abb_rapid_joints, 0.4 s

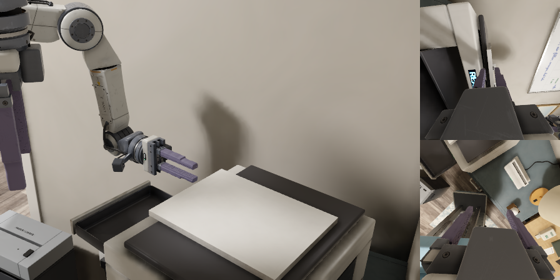R joints 25 -4 135 0 47 -25, 524 -313 425, 0 0 -100, 0 -100 0, 80. L joints 4 89 84 118 88 -84, 820 -2 200, 54 -84 0, 0 0 100, 21. Torso joints 890. Camera 597 -822 673, 28 86 -42, 95 -30 2
T_ROB_R: MoveAbsJ [25.0,-3.5,135.4,-0.4,47.4,-24.6], vmax, fine, tool0;
T_ROB_R: g_MoveTo 80.0;
T_ROB_L: MoveAbsJ [4.4,88.7,84.0,118.3,87.5,-83.5], vmax, fine, tool0;
T_ROB_L: g_MoveTo 20.9;
Set_torso [889.8];

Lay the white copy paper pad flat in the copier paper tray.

T_ROB_L: MoveAbsJ [-1.1,89.7,77.9,123.4,84.0,-79.5], vmax, fine, tool0;
